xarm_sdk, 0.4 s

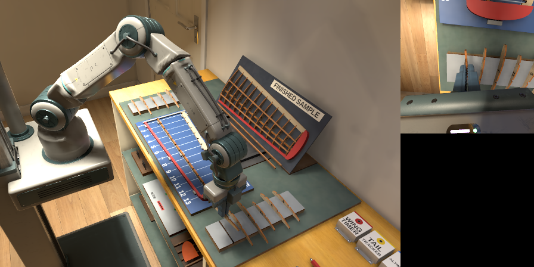R 393 -460 86, 0 -1 -100, 98 19 0, 3. Base. Camera 66 -926 801, 37 69 -62, 89 -46 2
arm.set_servo_cartesian([392.8, -460.5, 85.7, 179.8, 0.4, 100.9])
arm.set_gripper_position(20)
base.move(0.0, 0.0, 0.0)

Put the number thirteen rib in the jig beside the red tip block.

arm.set_servo_cartesian([405.9, -411.1, 85.4, 180.3, -0.8, 132.9])
arm.set_gripper_position(0)
